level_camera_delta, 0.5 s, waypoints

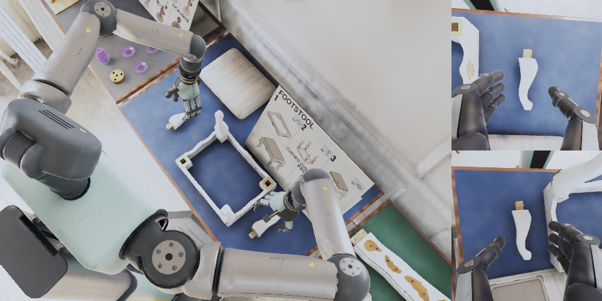R 55 1283 274, -39 92 -8, -59 -18 79, 75, tips 0 -47 145, 23 45 147, 0 46 147, -23 45 147. L -251 1289 687, -28 93 -22, -60 2 80, 74, tips 0 46 144, 23 -46 147, 0 -45 146, -23 -45 146. Base. Camera 1379, -7 93 37, 100 7 0

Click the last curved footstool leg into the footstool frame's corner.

R501510501500500500501t500500500i500500500m500500500r500501500 L501500500500500500501t500500500i500500500m500500500r500500500 B500500500
